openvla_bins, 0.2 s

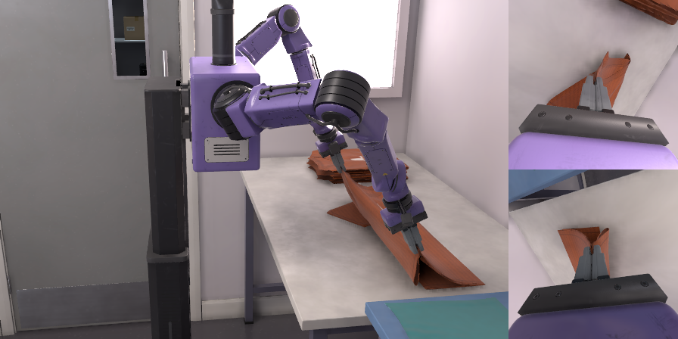R 401 191 1430, 41 84 35, -90 43 0, 5. L 304 -4 2020, 40 84 36, 91 -42 -1, 4. Base. Camera 744, 1 -95 -31

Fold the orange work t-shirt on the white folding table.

116 136 129 127 129 124 19 117 137 129 129 130 124 4 128 128 128
